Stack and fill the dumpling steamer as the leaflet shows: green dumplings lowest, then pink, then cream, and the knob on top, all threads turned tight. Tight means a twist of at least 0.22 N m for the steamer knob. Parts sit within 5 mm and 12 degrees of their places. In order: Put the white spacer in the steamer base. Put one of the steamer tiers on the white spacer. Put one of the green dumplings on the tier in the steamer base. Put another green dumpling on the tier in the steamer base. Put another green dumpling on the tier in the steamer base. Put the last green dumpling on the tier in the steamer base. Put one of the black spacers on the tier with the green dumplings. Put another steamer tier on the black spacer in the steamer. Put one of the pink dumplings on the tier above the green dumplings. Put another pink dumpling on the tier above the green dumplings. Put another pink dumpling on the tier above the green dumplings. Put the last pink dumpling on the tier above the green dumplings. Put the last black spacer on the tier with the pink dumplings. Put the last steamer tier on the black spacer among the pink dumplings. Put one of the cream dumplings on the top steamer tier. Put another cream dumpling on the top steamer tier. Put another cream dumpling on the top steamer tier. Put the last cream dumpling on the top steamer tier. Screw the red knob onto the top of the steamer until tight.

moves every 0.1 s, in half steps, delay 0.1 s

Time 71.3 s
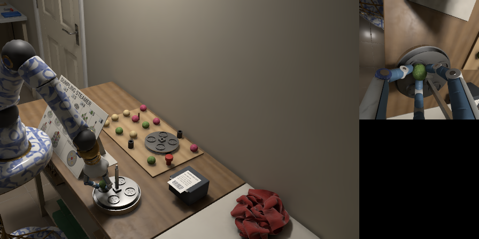C532 R446728496518596521592476532030t500477646i521512646m480511647e386604497

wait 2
Rt500502499i497499499m504498498
Rt500499500i499500500m501500500
Ri501500500m499500500
Rt500498500i502501500m498501500
Rt500498500i502501500m498501500
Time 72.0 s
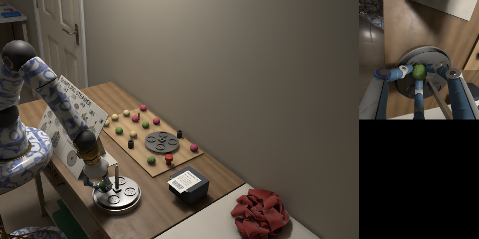C532 R446728496518596521592476532032t500476646i521512646m479511647e386604498

Rt500497500i503502500m497502500
Rt500493500i506504500m493505500
Ri505503500
hold
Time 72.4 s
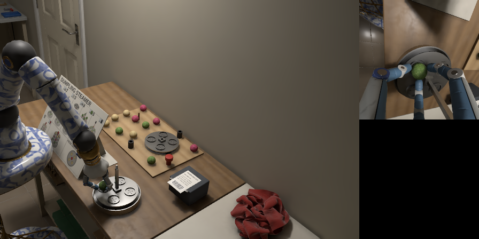C532 R446728496518596521592476532040t500472646i525514646m476513647e386604498

hold
R500488500
R500468500
R500442500
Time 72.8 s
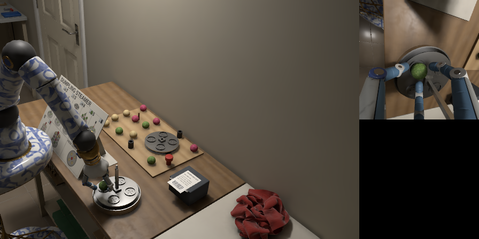C532 R446727496518596521592476532049t500468646i528516646m472516647e385604498

R500418500
R500402502
R500396502
R505398508
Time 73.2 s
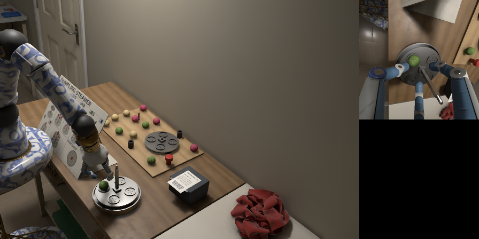C532 R446708496519596521591475532049t500468646i528516646m471516647e374596507

R515402519502500502500
R527416538502502504500
R544440559500506506500
R557470574500506506500
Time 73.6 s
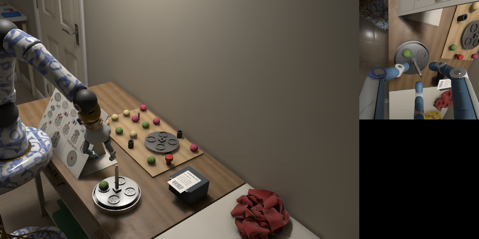C532 R450689501517596520592477531049t500468646i528516646m471517647e370594513

R560498583500506506500
R560516583500506504500
R560524583500508504500
R558530583500508504500
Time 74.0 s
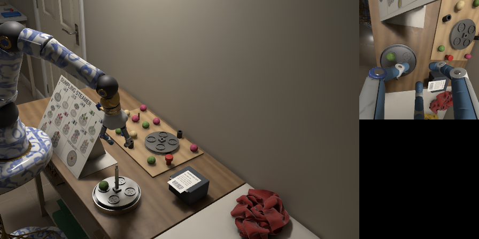C532 R461688516514597519594481527049t500468646i528516646m471517647e377596514

R560532583500506504500e564528509
R558530585500506504500e563532513
R552530584498508502500
R546532588498508502500
